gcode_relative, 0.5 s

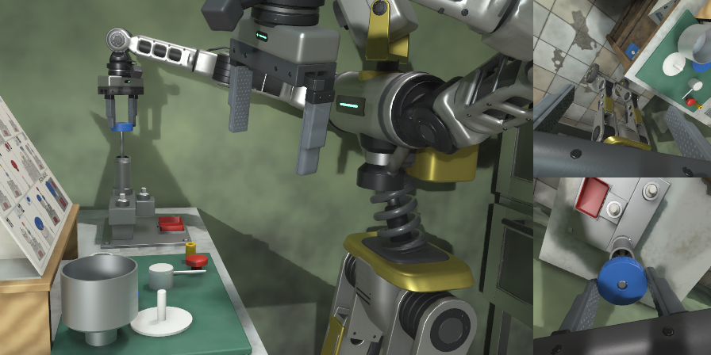R 502 -532 280, -1 0 -100, 79 61 0, 55. L 380 375 351, 0 -25 -97, 34 -91 24, 110. Base. Camera 544 894 416, -29 -94 -19, -96 29 4

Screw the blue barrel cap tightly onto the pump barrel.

T1 G91 G1 X0.2 Y-0.2 Z-11.7 A0.0 B0.0 C0.0 S44.4
